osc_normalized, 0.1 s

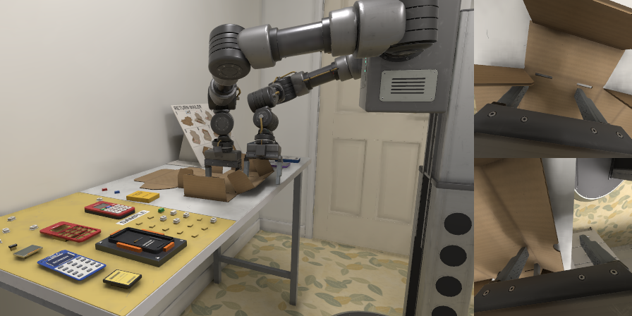R 429 24 27, -3 34 -94, -100 3 4, 100. L 539 100 15, 0 0 -100, 100 -3 0, 88. Base. Camera 185 1013 308, 31 -93 -20, -95 -32 0

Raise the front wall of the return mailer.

[0.000, 0.000, 0.000, 0.000, 0.000, 0.000, -0.81, 0.000, 0.000, 0.000, 0.000, 0.000, 0.000, -0.62, 0.000, 0.000, 0.000]
